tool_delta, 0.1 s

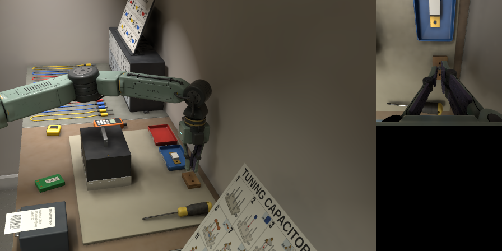R 58 680 1070, 0 100 1, 95 0 32, 8. Base. Camera 750, 3 45 89, 100 -7 0

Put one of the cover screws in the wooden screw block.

R500500516500500500498 B500500500
